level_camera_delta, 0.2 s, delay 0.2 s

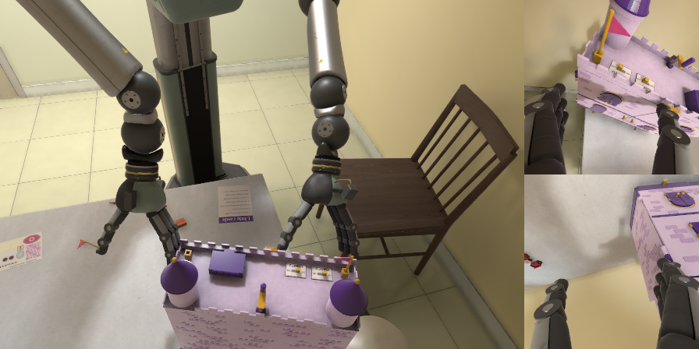R -217 618 355, -6 79 -61, 99 -1 -11, 126, tips 0 -75 145, 23 73 147, 0 73 147, -23 72 147. L 140 617 377, -9 67 -74, -95 -29 -15, 126, tips 0 77 144, 23 -74 147, 0 -74 147, -23 -74 147. Camera 883, 3 73 68, 100 -4 0

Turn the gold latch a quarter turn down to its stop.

R502500500500500500500i500502499m500500500r500502499 L490516501501500499500t500499501
